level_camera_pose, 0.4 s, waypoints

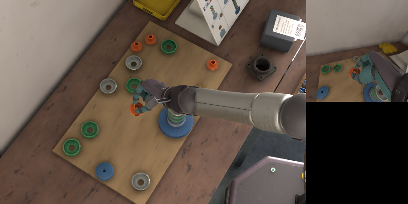R -35 1263 570, -47 87 -18, -36 0 93, 6, tips 15 30 124, 16 57 125, 7 45 63, -10 43 56, -22 42 51. Camera 1500, 1 91 42, 100 -1 0
R491816392453587482464500593006t500500500i500500500m500500500r500500500l500500500

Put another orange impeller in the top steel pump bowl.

R522800402452587488477500597000t501511497i502489496m500499500r500499500l501499500
